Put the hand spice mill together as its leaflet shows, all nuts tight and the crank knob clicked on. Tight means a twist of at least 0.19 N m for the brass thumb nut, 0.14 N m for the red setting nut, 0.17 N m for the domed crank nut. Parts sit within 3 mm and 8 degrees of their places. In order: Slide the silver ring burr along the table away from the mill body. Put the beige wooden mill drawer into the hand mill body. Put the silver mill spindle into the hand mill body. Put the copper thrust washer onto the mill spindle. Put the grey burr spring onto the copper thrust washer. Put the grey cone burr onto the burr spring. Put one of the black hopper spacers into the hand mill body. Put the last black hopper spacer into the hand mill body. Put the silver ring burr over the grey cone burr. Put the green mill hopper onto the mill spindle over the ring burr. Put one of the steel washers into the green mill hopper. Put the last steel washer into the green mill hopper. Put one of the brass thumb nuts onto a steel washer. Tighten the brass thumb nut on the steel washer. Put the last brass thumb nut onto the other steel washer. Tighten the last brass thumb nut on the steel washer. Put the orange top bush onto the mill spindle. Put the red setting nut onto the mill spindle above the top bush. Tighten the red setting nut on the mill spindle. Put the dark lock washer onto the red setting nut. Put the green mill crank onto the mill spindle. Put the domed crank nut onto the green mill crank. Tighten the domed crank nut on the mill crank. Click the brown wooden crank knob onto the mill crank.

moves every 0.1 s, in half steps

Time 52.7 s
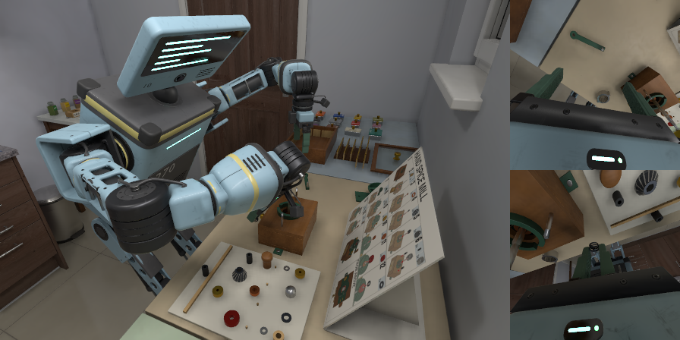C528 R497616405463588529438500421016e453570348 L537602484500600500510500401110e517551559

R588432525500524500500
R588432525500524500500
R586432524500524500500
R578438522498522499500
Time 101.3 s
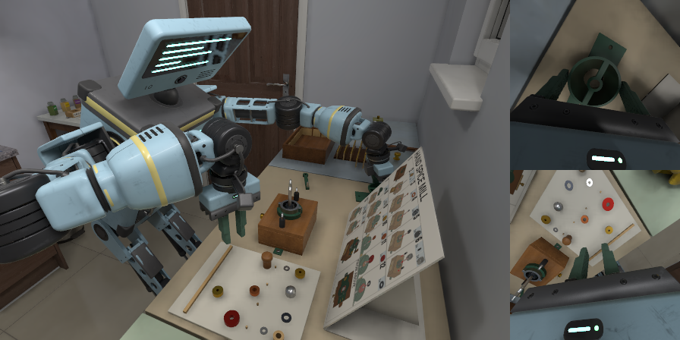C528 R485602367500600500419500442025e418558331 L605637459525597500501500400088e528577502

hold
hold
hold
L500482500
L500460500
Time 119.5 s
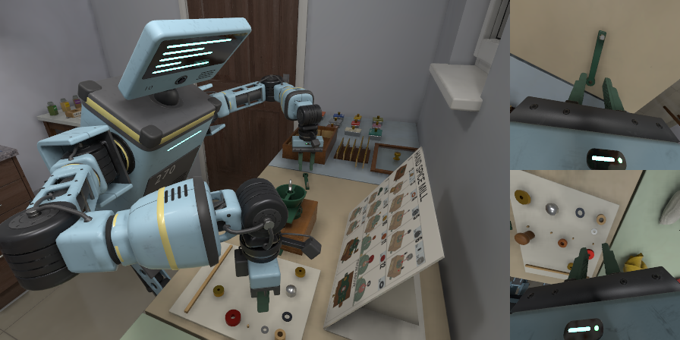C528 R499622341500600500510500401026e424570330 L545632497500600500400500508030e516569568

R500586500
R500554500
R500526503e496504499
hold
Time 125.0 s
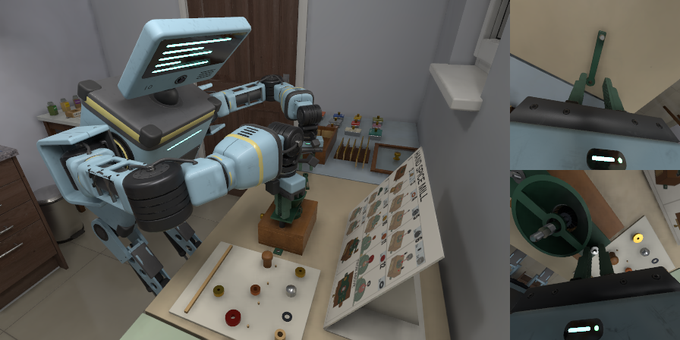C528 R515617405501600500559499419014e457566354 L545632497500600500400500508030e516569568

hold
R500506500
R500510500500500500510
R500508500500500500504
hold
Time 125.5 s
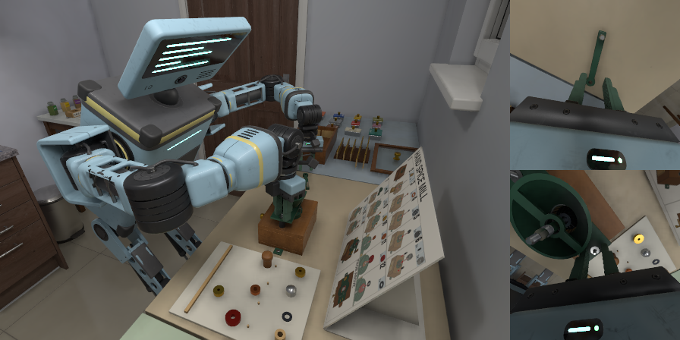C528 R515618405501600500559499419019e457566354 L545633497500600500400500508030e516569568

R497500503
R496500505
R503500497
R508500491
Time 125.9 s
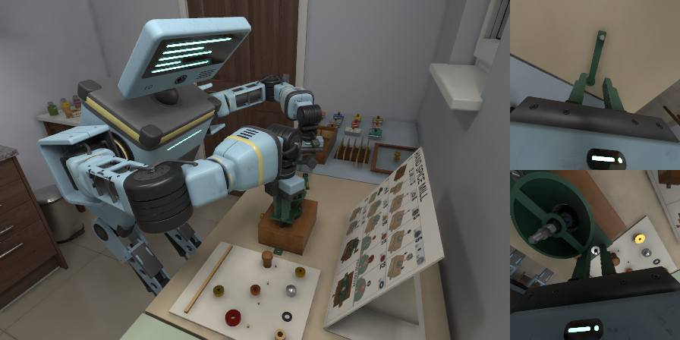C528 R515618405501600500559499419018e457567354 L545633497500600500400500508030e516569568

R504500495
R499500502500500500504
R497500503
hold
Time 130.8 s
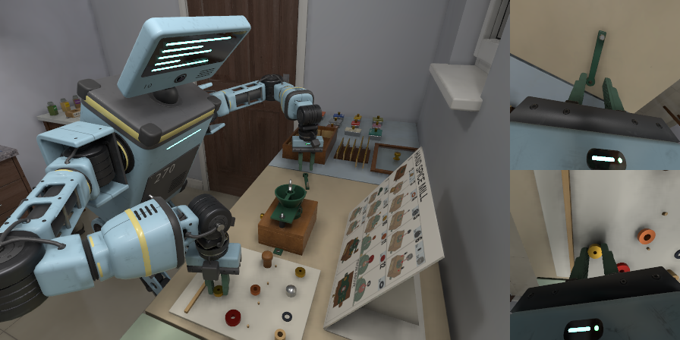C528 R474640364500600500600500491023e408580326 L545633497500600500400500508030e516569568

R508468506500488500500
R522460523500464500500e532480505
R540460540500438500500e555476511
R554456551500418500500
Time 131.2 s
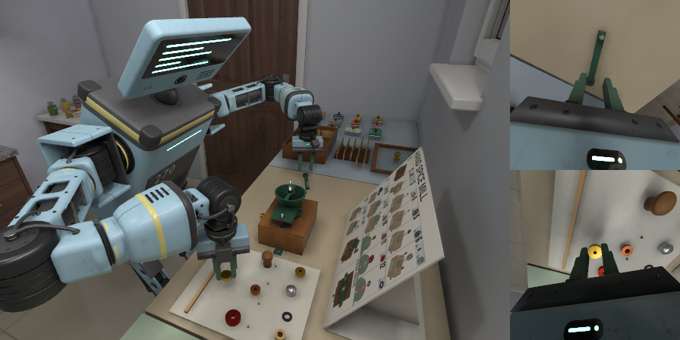C528 R480632370500600500597500524023e415576327 L545632497500600500400500508030e516569568

R559452558500408500500
R559454561500404500500
R561454562501402498500e581478537
R560454559501402498500e577476542
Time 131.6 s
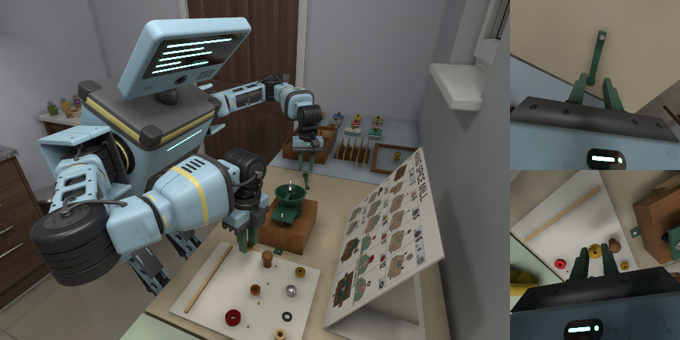C528 R493622383500600500558500582023e432572333 L545633497500600500400500508030e516569568

R559452561500404500500e573478544
R559450561500404500500e569478548
R559454561500404500500e567478551
R559452558501406498500e561476555
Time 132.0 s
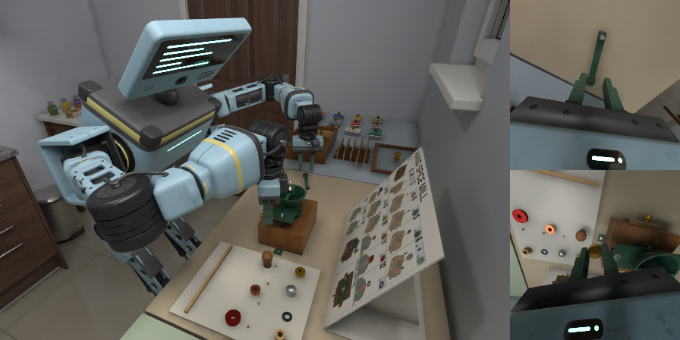C528 R506611396500600500490500600023e448567344 L545632497500600500400500508030e516569568

R556462555501410498500e554482554
R543474542500430497500e543494542
R530494530500450497500e530502530 L500500500
R514516514500472500500
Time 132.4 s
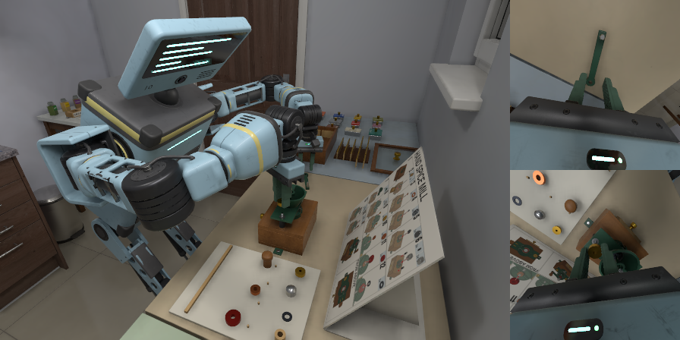C528 R514607404501600500446500584023e457565354 L545633497500600500400500508030e516569568

R505528504
R500522500
R500508500
hold
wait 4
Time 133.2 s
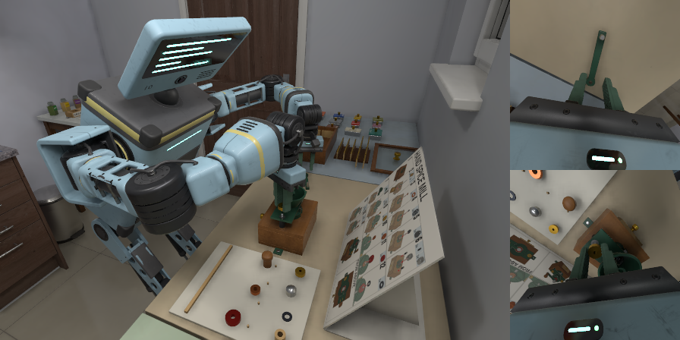C528 R515611405500600500445500583023e458567354 L545632497500600500400500508030e516569568

R500508500
R498514499501498498500
R498518499
R500514500
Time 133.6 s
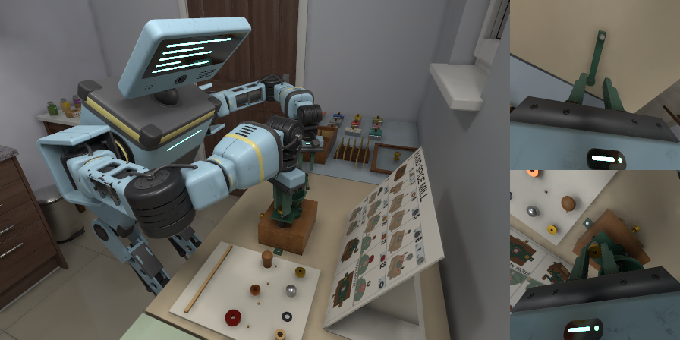C528 R514614405501600501444500583023e458569353 L545632497500600500400500508030e516569568

R500514500
R500512500
hold
hold
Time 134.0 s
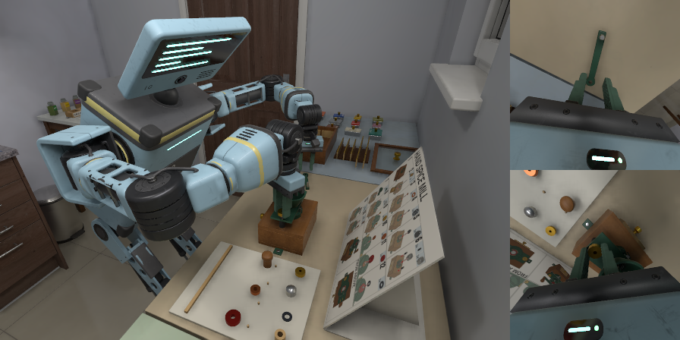C528 R514615405501600501444500583023e458570353 L545632497500600500400500508030e516569568

R500502500500548500500e497496497
R500502500503594500500
R499502502507614501500e495492496
R500502503507616501500 Le500502500
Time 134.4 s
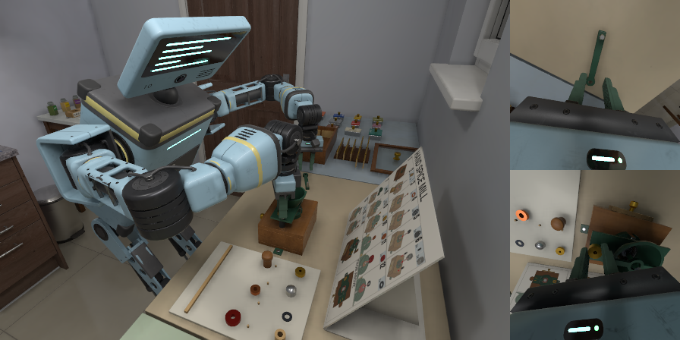C528 R514615405502600502507498600023e457569353 L545632497500600500400500508030e516569568

R502500501506616502500
R502502501505614504500e498494499
R502500501503616505500
R502500501503618505500
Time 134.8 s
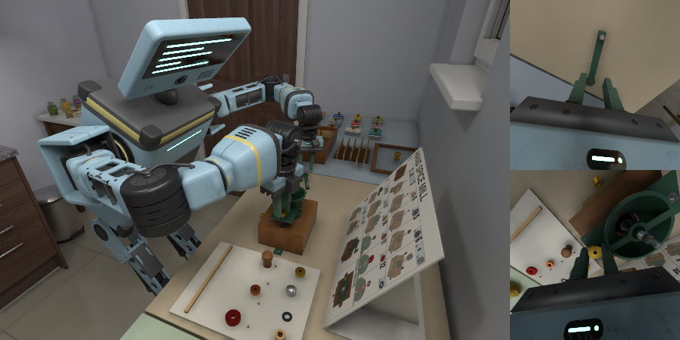C528 R514615405502600503579497561023e456568352 L545632497500600500400500508030e516570568

R502500501503616505500e500488500
R502502501502616504500
R503502500502616504500
R503502500502616504500e499490502
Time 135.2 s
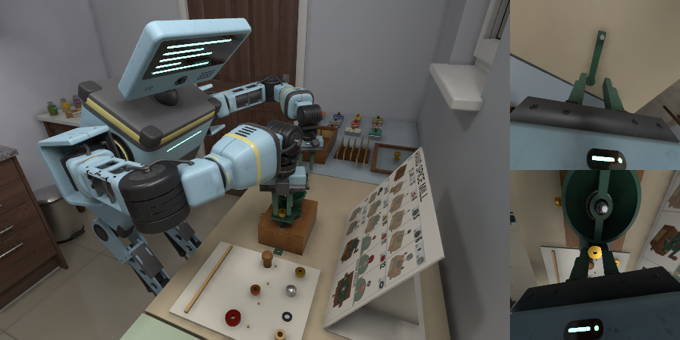C528 R515616405502600503598498480023e456566353 L545632497500600500400500508030e516570568

R503502500503616505500
R503500500503616505500e497488500
R501500498503616505500
R501500498502616504500e499482504
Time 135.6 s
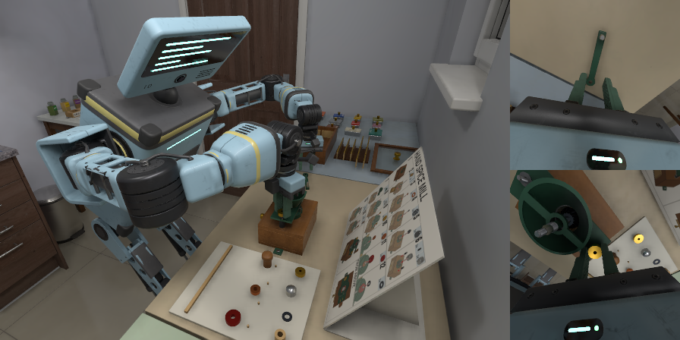C528 R515616405503600503549502413023e456563353 L545632497500600500400500508030e516569568

R501500498503616505500
R501500498503616505500
R501500498503616505500e499488502
R501500498503618505500
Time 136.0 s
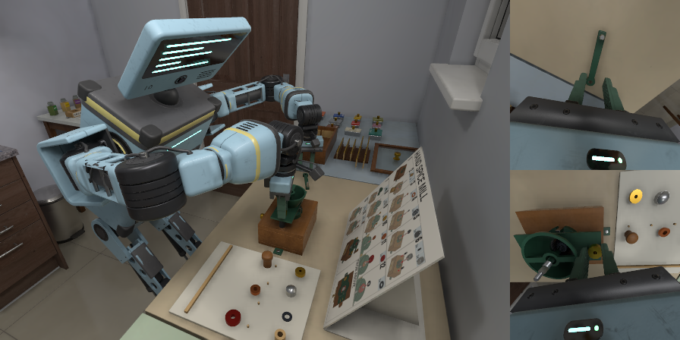C528 R515616405502600503466504406023e456560353 L545632497500600500400500508030e516570568

R500500497503616505500e496482502
R500500497502616504500
R500500497502616504500
R500500497502616504500e496484502
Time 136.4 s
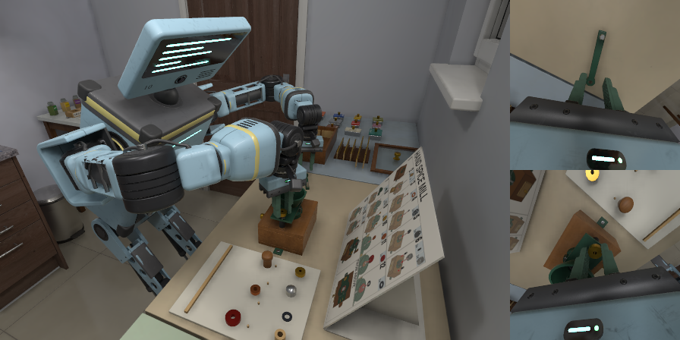C528 R515616405502600504407503464023e455557354 L545632497500600500400500508030e516569568

R500500497502616504500
R498502499502608504510e496480505
R500502497500570503507
R500500500
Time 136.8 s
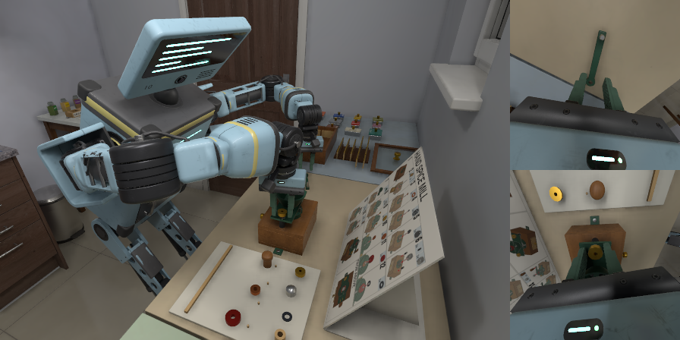C528 R515616404502600504403501525030e454554354 L545632497500600500400500508030e516569568

R500498500500504500500
hold
R500500500
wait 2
R502478501498452499500
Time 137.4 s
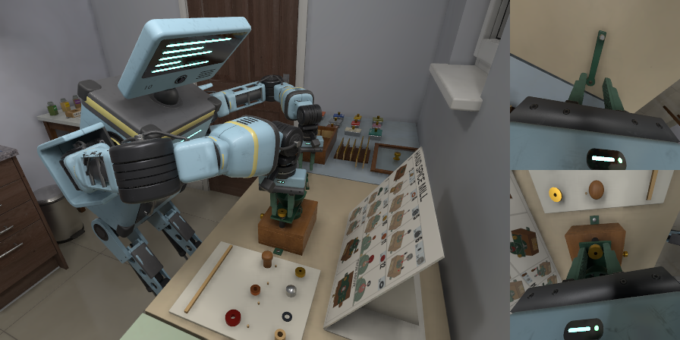C528 R515616404502600504403501526030e454554354 L545632497500600500400500508030e516569568

R500456503498406496500e499494502
R500456503498388496500e497494500
R500470500498386496500e500506497
R500486500498386496500e504512498
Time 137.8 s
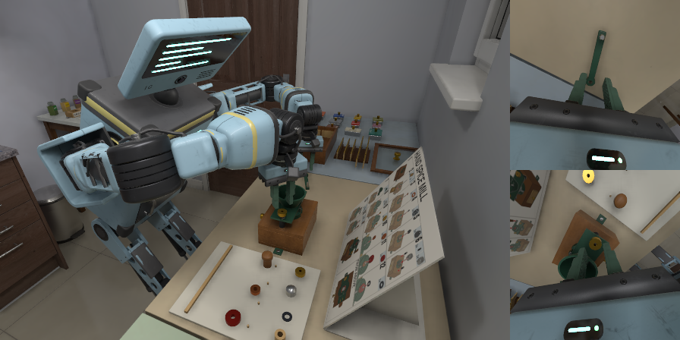C528 R515608405502600504412504453030e454553354 L545632497500600500400500508030e516569568

R501496498498384496500e506514499
R500500500498386496500
R500502500498384496500
R500500500498384496500e504516498
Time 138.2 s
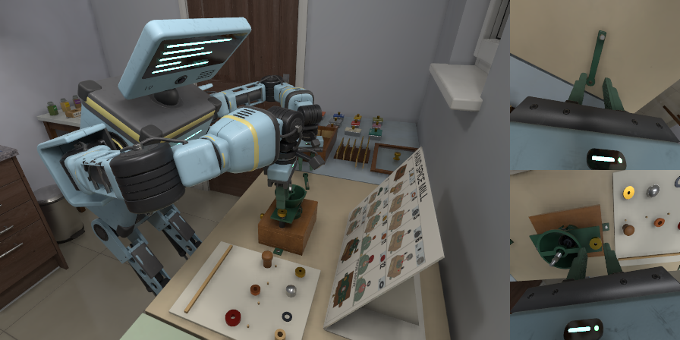C528 R515607405502600504478504403030e455558354 L545632497500600500400500508030e516570568

R500500500498386496500
R500500500497386495500
R500502500497386495500e504510501
R500500500498386496500
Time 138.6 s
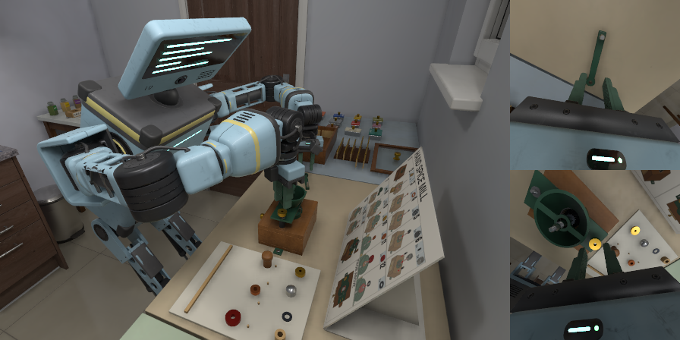C528 R515607405502600504558502419030e456560353 L545632497500600500400500508030e516570568

R500500500498386496500
R500500500498386496500e504510501
R500500500498384496500
R500500500498386496500
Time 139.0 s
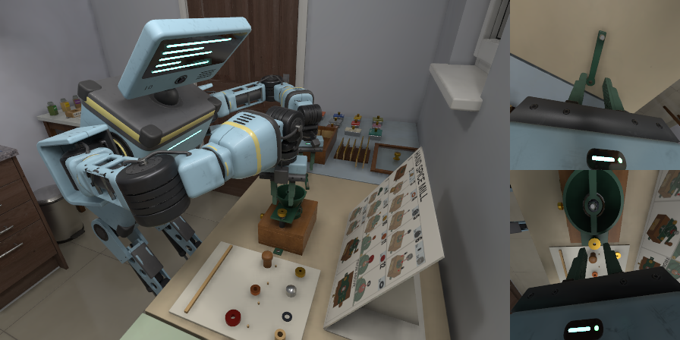C528 R515607405502600504599499490030e456563353 L545632497500600500400500508030e516569568

R500502500498386496500e503512500
R500500500498386496500
R499500502499384494500
R499500502499386494500e500510497
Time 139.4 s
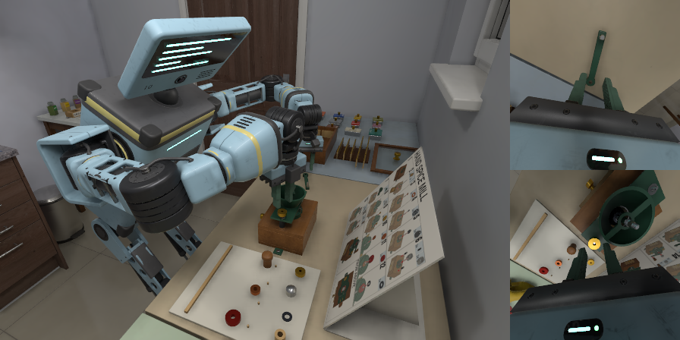C528 R515607405502600504574496567030e457566353 L545632497500600500400500508030e516569568

R500500500497384495500
R500500500497386495500e503502503
R500500500498386496500
R501500498498386496500
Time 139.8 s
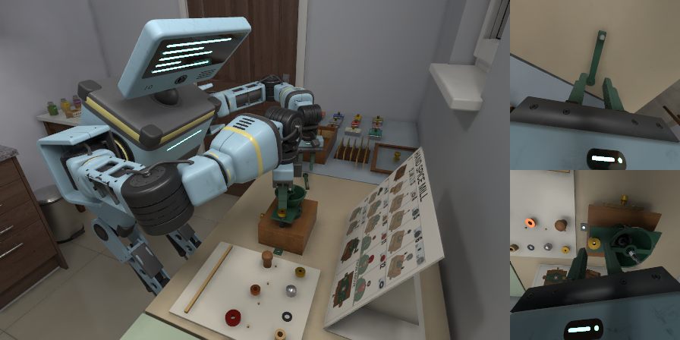C528 R514607405502600503498497600030e457567353 L545632497500600500400500508030e516569568

R500506500498394496500
R500526500500434497500e501514498
R500548500500474500500
R500542500500496500500
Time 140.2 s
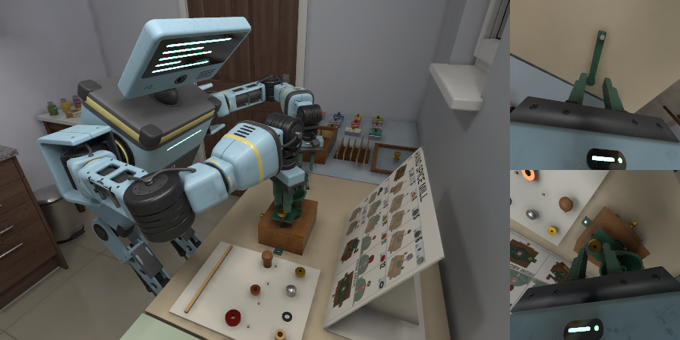C528 R515612405502600504449498586030e457571353 L545632497500600500400500508030e516569568

R500524500500500500484
hold
hold
hold
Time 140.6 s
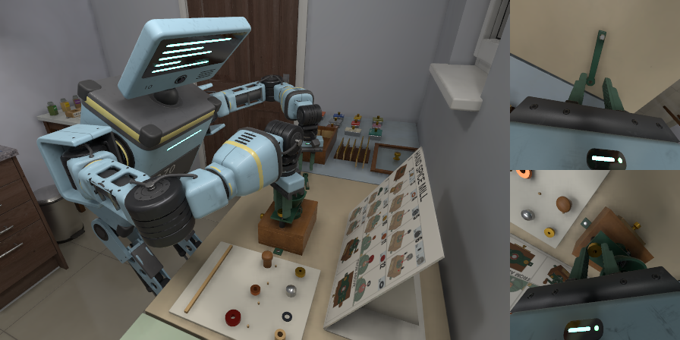C528 R515615405502600504449498586024e457573352 L545632497500600500400500508030e516569568

R500502500500508500500
R500502500502548501500
R500504500500590503500e498496499
R500504500502610504500
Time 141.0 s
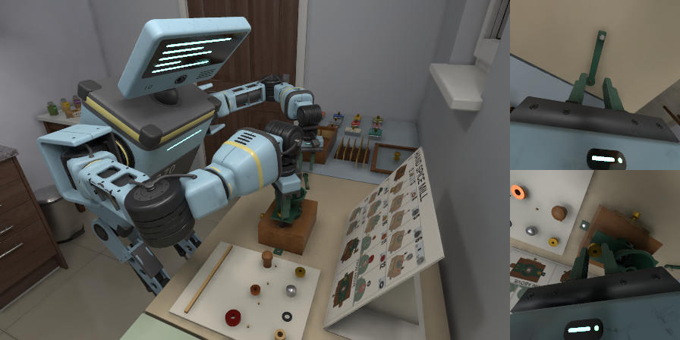C528 R515615405502600503480497598024e457573352 L545632497500600500400500508030e516570568

R500504500503614505500
R500504500503616505500e497494497
R500504500503616505500
R500504500502618504500
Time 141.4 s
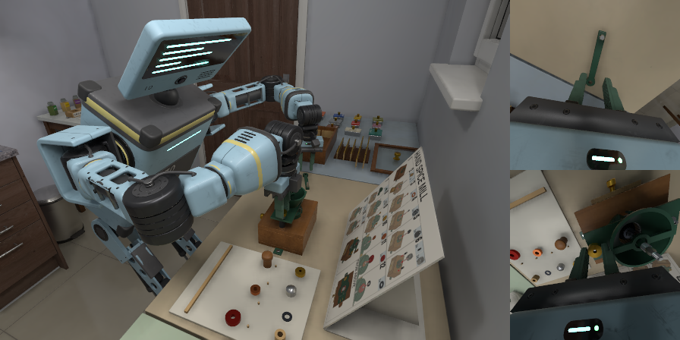C528 R515615405502600504559496580024e457571352 L545632497500600500400500508030e516570568

R500504500502618504500e498494499
R500502500503616505500
R500502500502614507500e500488503
R500502500502616507500
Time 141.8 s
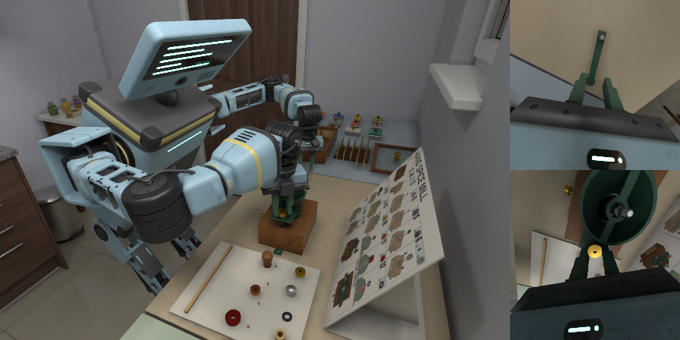C528 R514615405502600504600498508024e457570352 L545632497500600500400500508030e516570568

R502502501502616504500
R502502501502616504500e498494499
R500502500502616504500
R500502500503614505500e500488503
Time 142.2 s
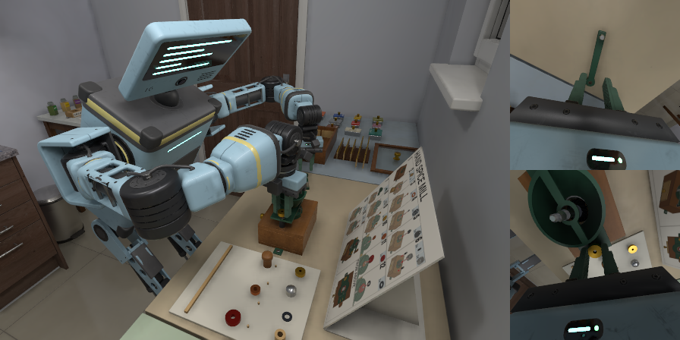C528 R514616405503600503572500430023e456568352 L545633497500600500400500508030e516571568

R500502500503614505500
R500502500503616505500
R500502500503616505500e502490501
R500502500503616505500
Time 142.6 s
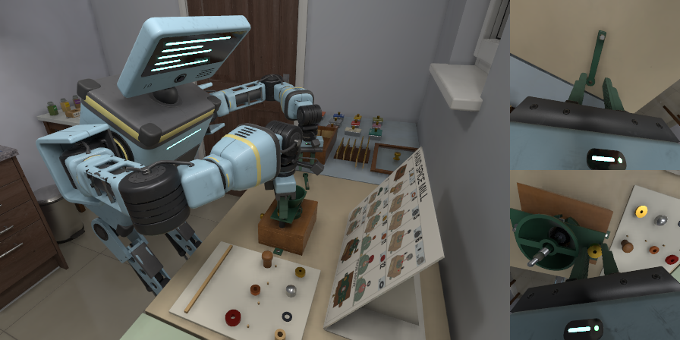C528 R515616405502600503495503400023e456566352 L545633497500600500400500508030e516569568

R500502500503614505500
R500502500503614505500e497490500
R500502500503614505500
R500502500502614504500
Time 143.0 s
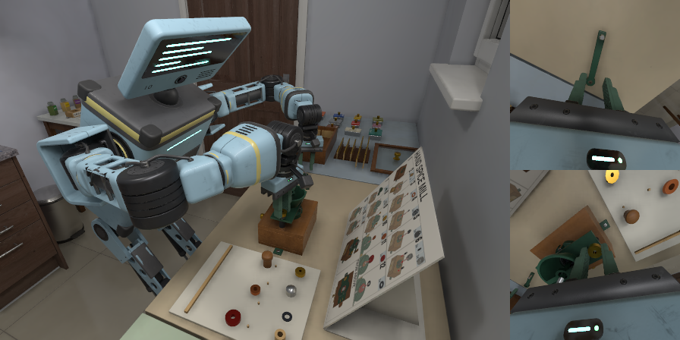C528 R515616405502600504423504437023e456564353 L545632497500600500400500508030e516569568

R501502498502616504500e497488500
R501502498502614504500
R501502498502608504510e496482502
R500502500502568504507
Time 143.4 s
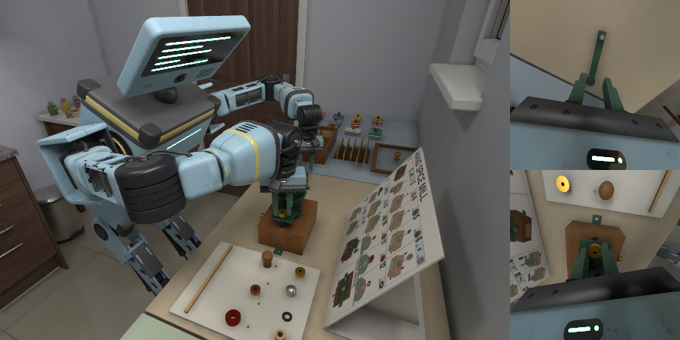C528 R515616405502600504401502514027e455561353 L545633497500600500400500508030e516569568

R500500500500526503500
hold
R500500500
hold
hold
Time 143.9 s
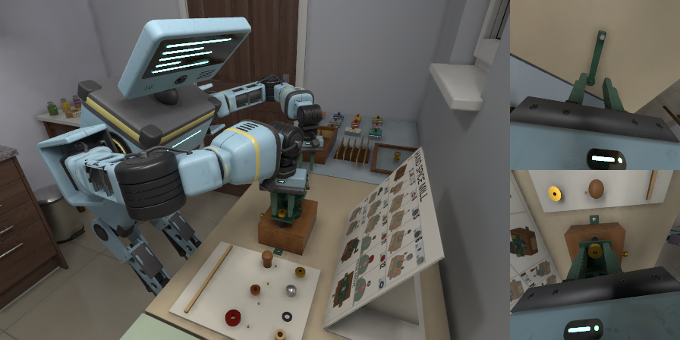C528 R515616405502600504403501525030e455560353 L545632497500600500400500508030e516570568

hold
R500476500500454497500
R500456500498406496500
R500456500498386496500e497492500
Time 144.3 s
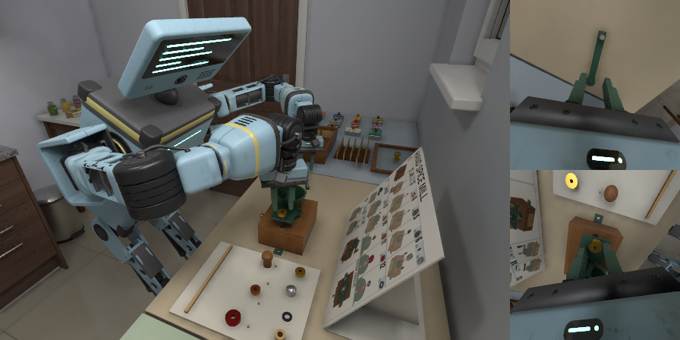C528 R515610405502600504402503482030e455560353 L545632497500600500400500508030e516570568

R500472500498386496500e502500501
R500486500498386496500e503508500
R500498500498386496500e503510500
R500502500498386496500
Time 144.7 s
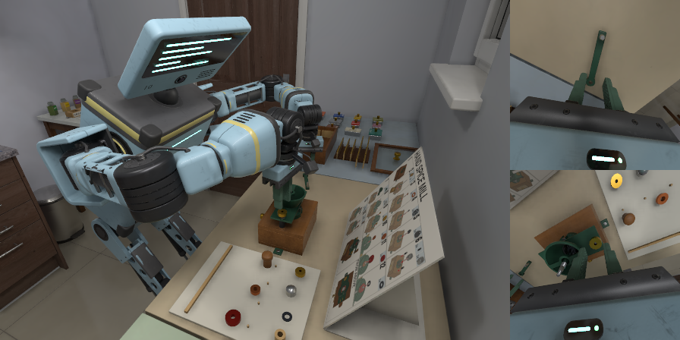C528 R514608405502600504448504415030e456561353 L545633497500600500400500508030e516569568

R500500500498386496500
R500498500498384496500
R500500500498384496500e503512500
R502500501498386496500
